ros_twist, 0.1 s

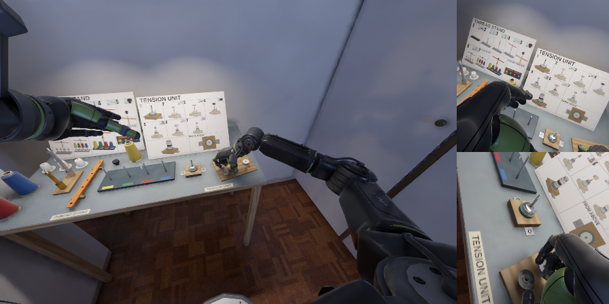R 554 -162 31, -1 0 -100, 77 64 -1, 25, tips 16 19 106, 16 75 107, 6 43 74, -10 40 66, -21 39 59. L 464 103 349, 35 -66 -66, -87 -50 4, 96, tips 15 12 123, 21 -106 124, 4 -106 125, -13 -107 122, -28 -104 102. Camera 104 -27 521, 73 -24 -63, -31 -95 0

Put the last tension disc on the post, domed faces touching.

right_twist: {linear: {x: 0.012, y: 0.009, z: -0.051}, angular: {x: 0.00, y: 0.00, z: 0.00}}
right_gripper: {position: 0.025}
right_thumb: {thumb_x: 0.000, thumb_y: 0.000, thumb_z: 0.000}
right_index: {index_x: 0.000, index_y: 0.000, index_z: 0.000}
right_middle: {middle_x: 0.000, middle_y: 0.000, middle_z: 0.000}
right_ring: {ring_x: 0.000, ring_y: 0.000, ring_z: 0.000}
right_little: {little_x: 0.000, little_y: 0.000, little_z: 0.000}
left_twist: {linear: {x: 0.000, y: 0.000, z: 0.000}, angular: {x: 0.00, y: 0.00, z: 0.00}}
left_gripper: {position: 0.096}
left_thumb: {thumb_x: 0.000, thumb_y: 0.000, thumb_z: 0.000}
left_index: {index_x: 0.000, index_y: 0.000, index_z: 0.000}
left_middle: {middle_x: 0.000, middle_y: 0.000, middle_z: 0.000}
left_ring: {ring_x: 0.000, ring_y: 0.000, ring_z: 0.000}
left_little: {little_x: 0.000, little_y: 0.000, little_z: 0.000}
